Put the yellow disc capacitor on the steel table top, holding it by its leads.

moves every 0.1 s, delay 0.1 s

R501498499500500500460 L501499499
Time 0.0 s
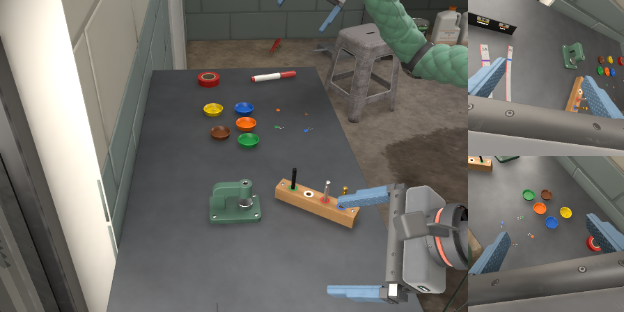C537 R540601518442561446419461543110e650658583 L533615351432558545521457588110e607640221

R498497499500500500460
R494495498500501500460
R485492496500502499500
R473490494499504499500
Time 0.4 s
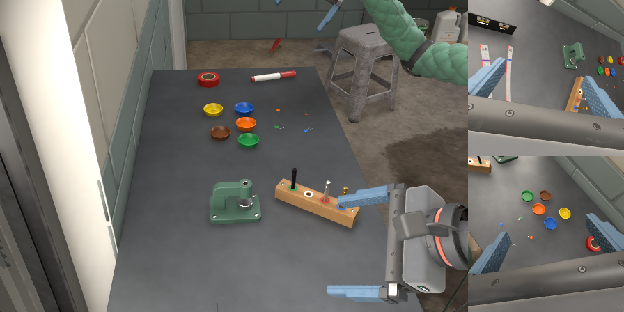C537 R536600518442562447419461544110e649654585 L533615351432559545521457588110e607640221

R462495492499506498500
R453505490499508497460
R451518490498509497461
R455529490498509497500
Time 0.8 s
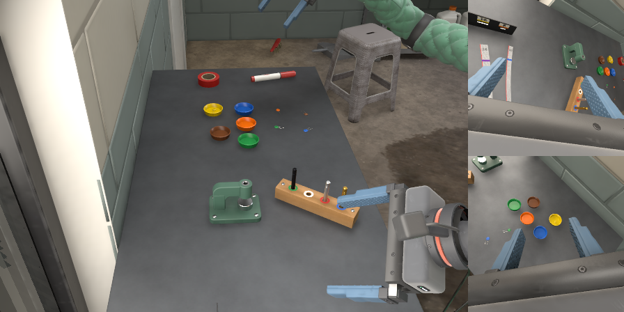C537 R518602514440564452422466552045e647632590 L533615351432559545521457588110e607640221

R464537492498508498500e500445506
R471539492499507498500
R477541493499506498500
R481540493499505499500
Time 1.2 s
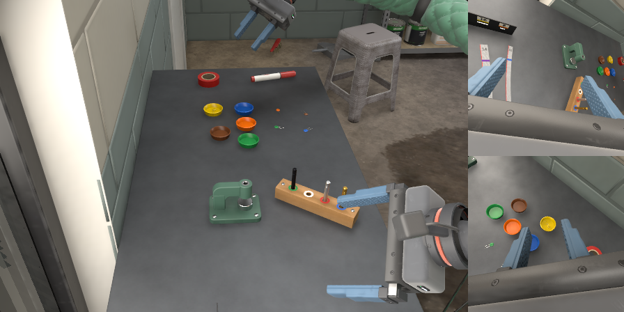C537 R504618511438565457426470560044e647611593 L533615351432559545521457588110e607640221

R483543493499504499500
R486541493499503499500e485422489
R489538494e480441488
R493529495500501500500e482465491
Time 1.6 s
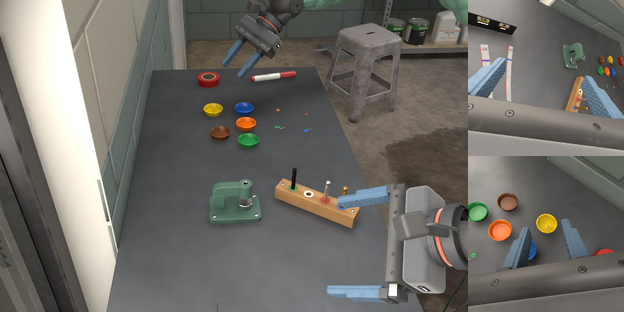C537 R498635509437566459428472564044e644584590 L533615351432559545521457588110e607640221

R497520496500501500500e484486494
R500509498e489492496
Re493493497
hold
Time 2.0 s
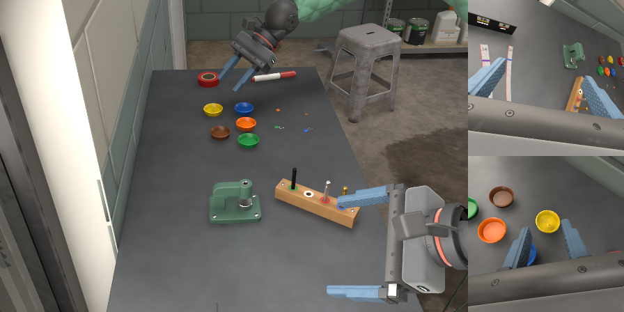C537 R496641508437566459429472564044e641581589 L533615351432559545521457588110e607640221

hold
hold
hold
R502498500
R503497500
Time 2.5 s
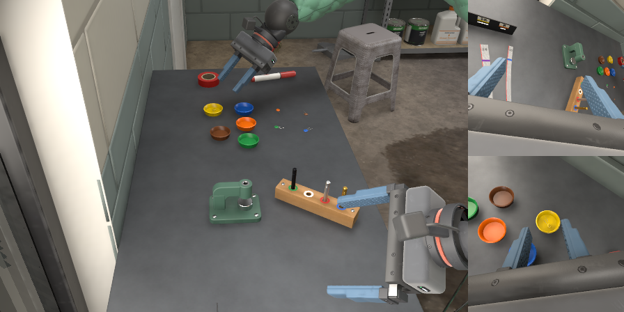C537 R496641508437566459429472564044e641581589 L533615351432559545521457588110e607640221

hold
R503497500
hold
hold
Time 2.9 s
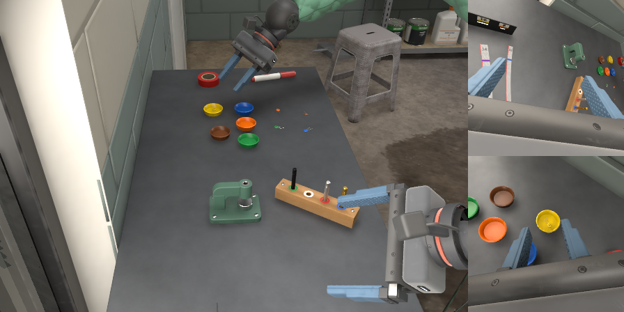C537 R497641508437566459429472564044e642582589 L533615351432559545521457588110e607640221

R500499498500499499465
R497501497501497498500
R494505495502495495500
R491507493503493492500
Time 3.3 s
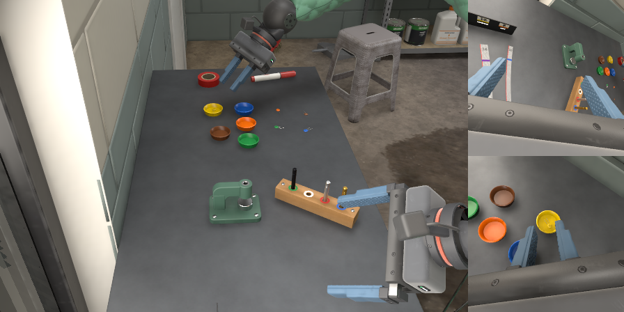C537 R495642507441569457425474561008e638578588 L533615351432559545521457588110e607640221

R489509492503491489500
R488511492503488488500
R490512492503487488500
R492512493504487487500
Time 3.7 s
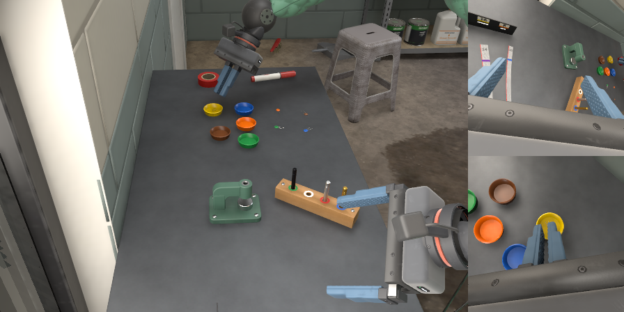C537 R490648505460578453414485548008e623571582 L533615351432559545521457588110e607640221

R494511494504488488500
R495510495504489489500
R497510497503492491500
R498509498502494493500
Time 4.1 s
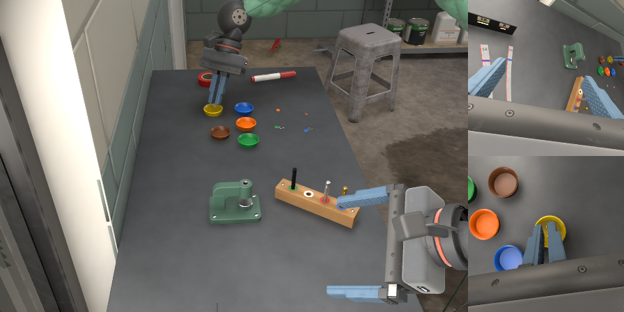C537 R487653503480586452406497534008e610567575 L533615351432559545521457588110e607640221

R500508499
R501506499501499499500
R502503500502500499500
R501500500504500499500
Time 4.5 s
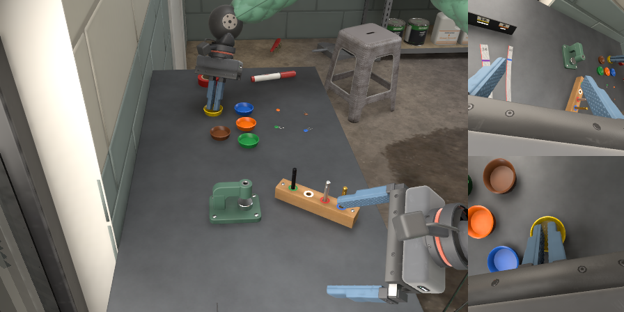C537 R487656503485587453405500531008e607566574 L533615351432559545521457588110e607640221

R501498500507500498500
R501498500510500497500
R502498501512500497500
R502499502513500496500
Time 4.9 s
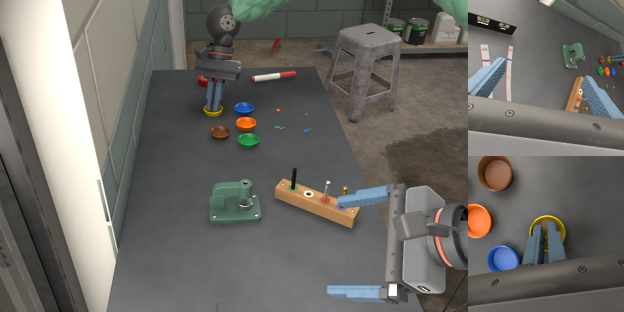C537 R487656503488593464405500531008e603559569 L533615351432559545521457588110e607640221

R502499502513500496500
R501499501512500496500
R501499501512500497500
R502499502512500497500
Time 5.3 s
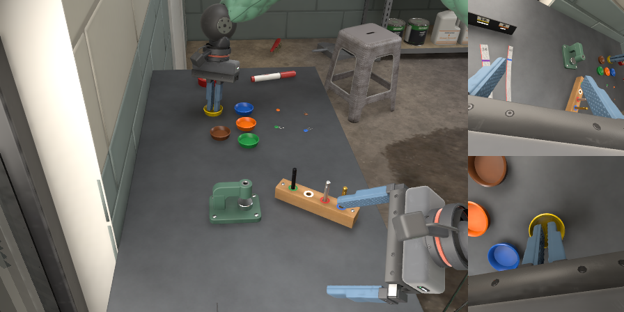C537 R487657504493598480405500531008e597549560 L533615351432559545521457588110e607640221

R502499501509500497500
R502499501506500498500
R501499500504500499500
R501498499503500499500
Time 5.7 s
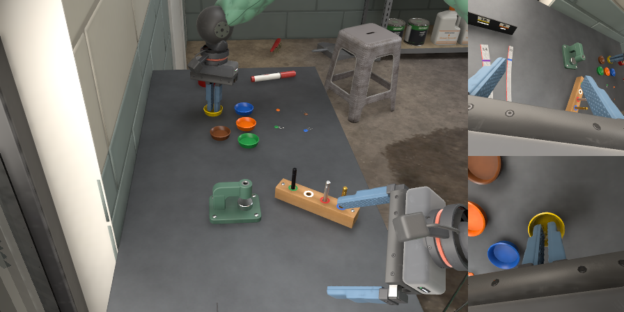C537 R487657504497599490405500531008e594544555 L533615351432559545521457588110e607640221

R501498499503500499500
R501499499503500499504
R501499499503500499500
R501499499503500499500
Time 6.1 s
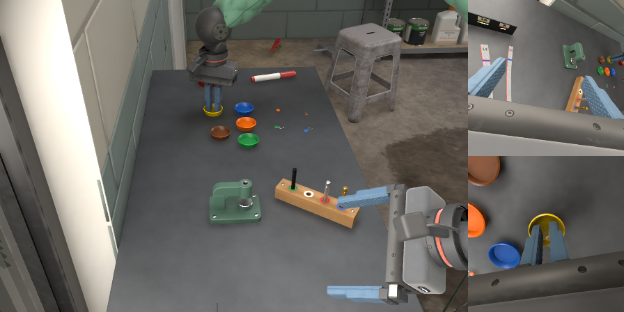C537 R487657504498600494405500531012e592542552 L533615351432559545521457588110e607640221

R501498499503500499500
R501498499503500499500
R501499500503500499500
R501499500503500500500
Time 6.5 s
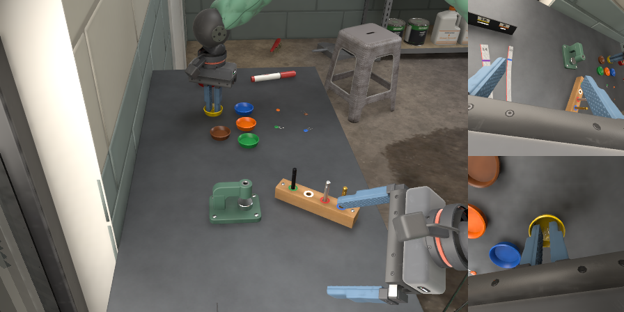C537 R487657504500600498405500531012e590541550 L533615351432559545521457588110e607640221

R501498500502500500500
hold
hold
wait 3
R500499499
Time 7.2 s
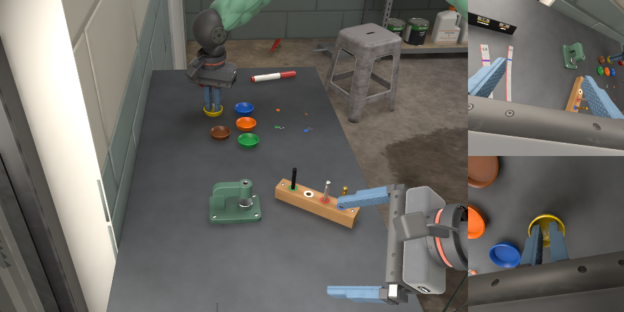C537 R487657504500600500405500531012e589539548 L533615351432558545521457588110e607640221

hold
hold
hold
R502498501
hold
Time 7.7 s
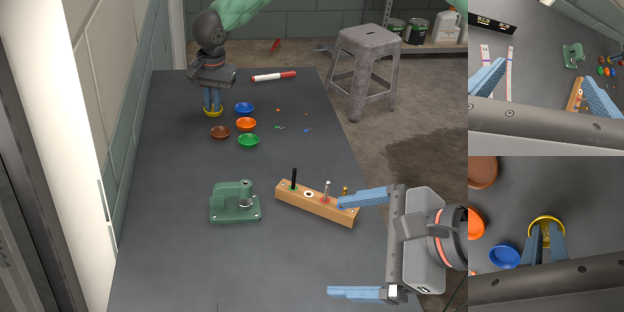C537 R487657504500600500405500531012e589539548 L533615351432558545521457588110e607640221

hold
hold
R502500500
hold
hold
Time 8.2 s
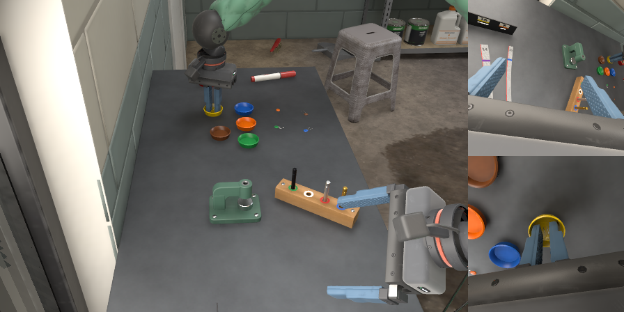C537 R487658504500600500405500531012e589540548 L533615351432558545521457588110e607640221

R501499499
R501499499500500500496
hold
hold
hold
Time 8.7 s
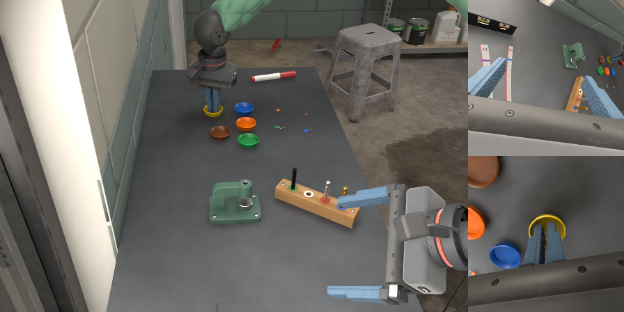C537 R487658504500600500405500531006e589540548 L533615351432558545521457588110e607640221

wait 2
R501497500
R501495499
R501492499
R501490499
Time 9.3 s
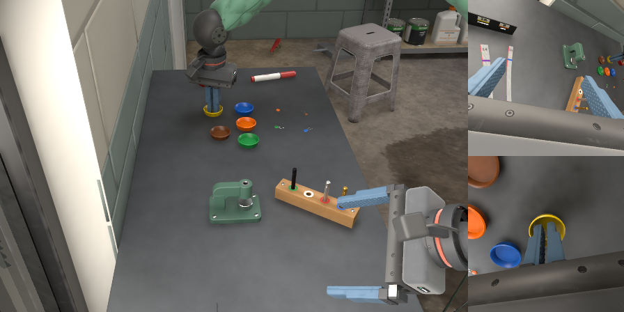C537 R487656504500600500405500531006e590539548 L533615351432559545521457588110e607640221

R501489500
R502490501
hold
hold
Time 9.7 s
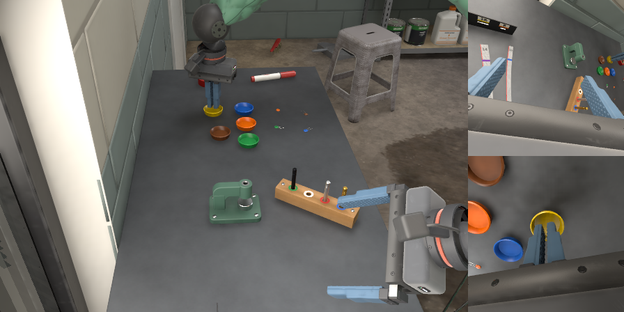C537 R488653504500600500405500531006e591538548 L533615351432558545521457588110e607640221

R501498500
hold
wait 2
R503498503
R505498508
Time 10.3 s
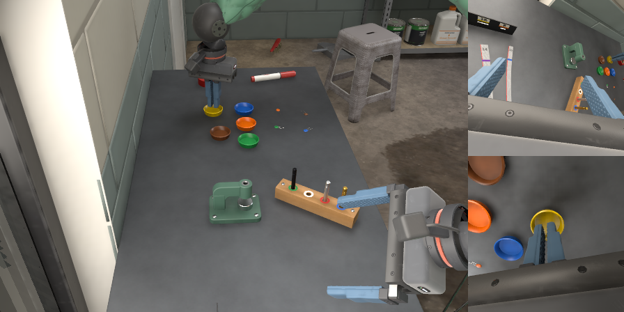C537 R488653504500600500405500531006e591538548 L533615351432558545521457588110e607640221

R509498516
R512497523
R516499530
R517502533
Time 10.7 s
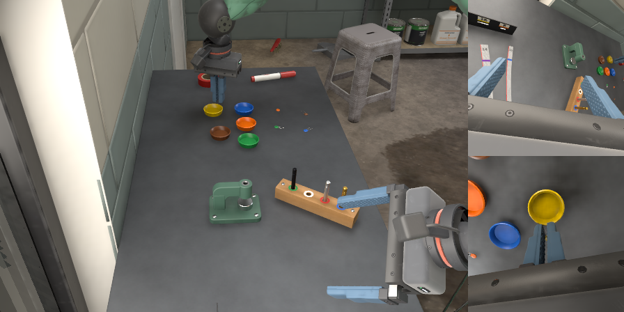C537 R492653513500600500405500531006e598539554 L533615351432558545521457588110e607640221

R514508527
R510512520
R506512510
R503509503
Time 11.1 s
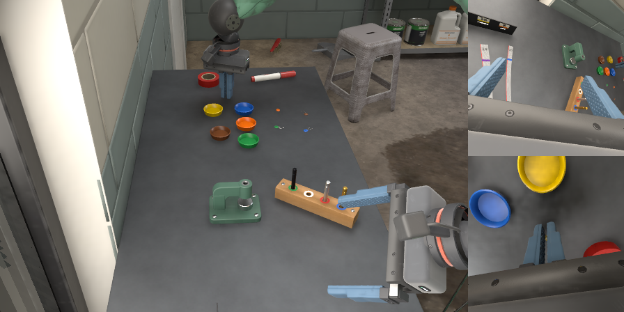C537 R496658522500600500405500531006e602543560 L533615351432559545521457588110e607640221

hold
R501499499
hold
hold
R501499500500500500518
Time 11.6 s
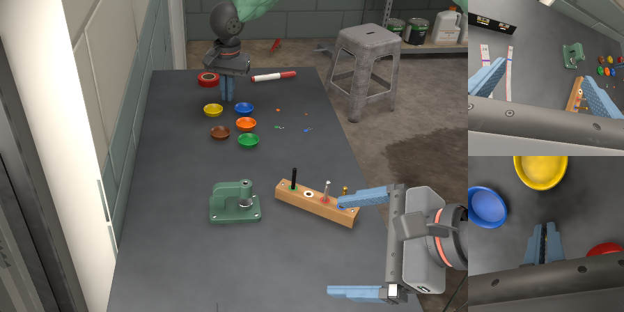C537 R496659522500600500405500531006e602543560 L533615351432558545521457588110e607640221

hold
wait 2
R501498500
R502494500
R502488500499500501500
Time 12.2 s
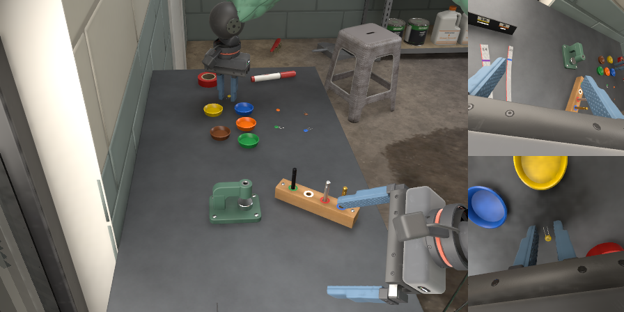C537 R496659522500600500405500531024e602543560 L533615351432559545521457588110e607640221

R502484500496501504500
R502484500493503507540
R503483502489504510500
R504480504488504511500
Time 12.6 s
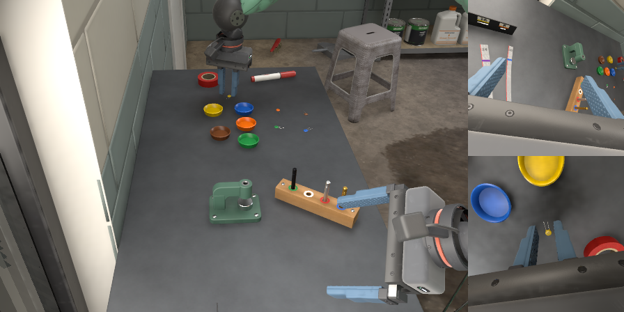C537 R497653522493600493406496533024e612546567 L533615351432558545521457588110e607640221

R505479505487504512500
R506479504487505512500
R507480505487505513500
R508479505487504513500
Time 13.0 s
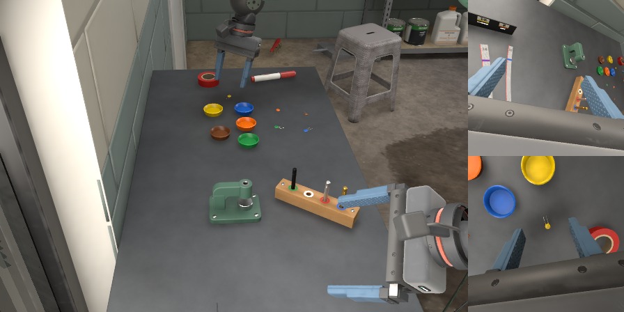C537 R498645524475594476410487541064e629560580 L533615351432558545521457588110e607640221

R509480506487504512500
R509481507488504511500
R508485506491503508500e523550517
R506488504493502506500e514547512
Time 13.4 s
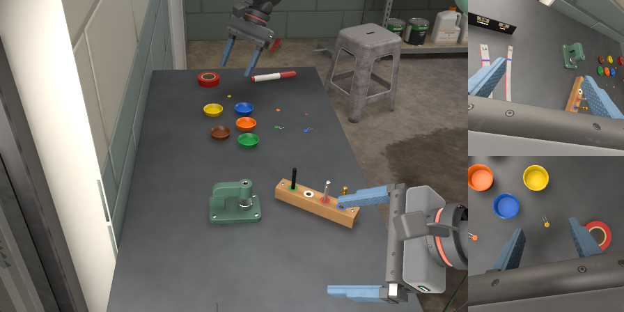C537 R501639526460584464415480548064e642576588 L533615351432558545521457588110e607640221

R507491503495502505500e509561510
R507492503495502504500e505577508
R506492502495501504500e500584502 Le497503502
R505494503496501504500e496572496
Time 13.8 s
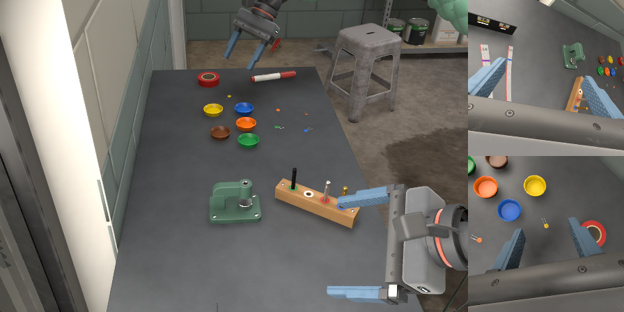C537 R503635528453578458418478552064e647606593 L533615351432558545521457588110e607640221

R504493500498501503500e493552494
Re495526496
R503497499
hold
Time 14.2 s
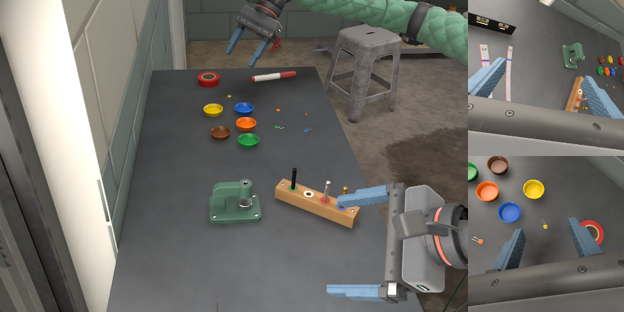C537 R504633529449574456419477554064e646630591 L533615351432559545521457588110e607640221

hold
hold
hold
R502498499
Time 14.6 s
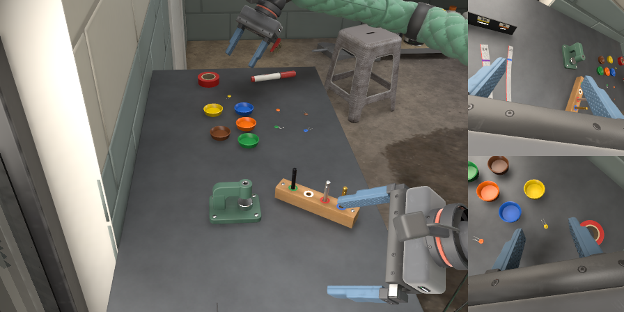C537 R504634529450574456419477554064e646630591 L533615351432559545521457588110e607640221

hold
hold
hold
hold
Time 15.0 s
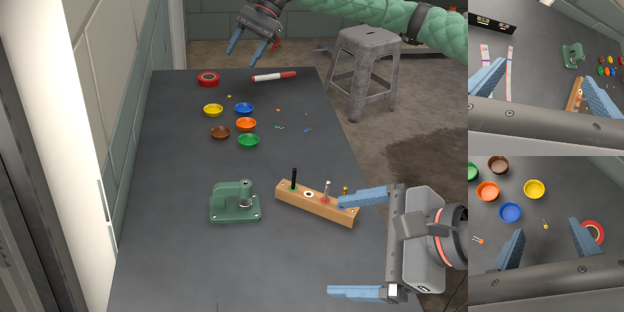C537 R504633529450574456419477554064e646630591 L533615351432559545521457588110e607640221

hold
hold
hold
hold
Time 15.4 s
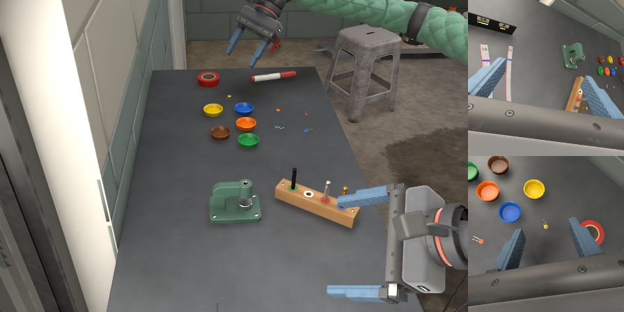C537 R504634529450574456419477554064e646630591 L533615351432559545521457588110e607640221

hold
hold
hold
hold
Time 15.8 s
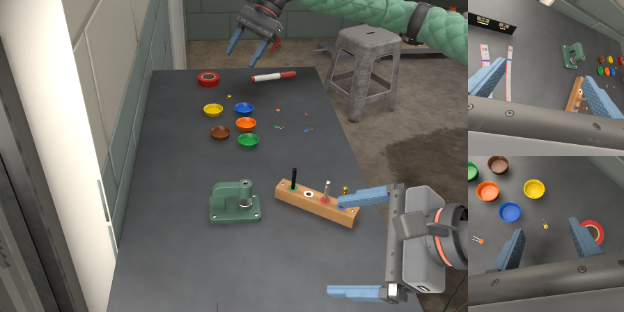C537 R504634529450574456419477554064e646630591 L533615351432559545521457588110e607640221

done
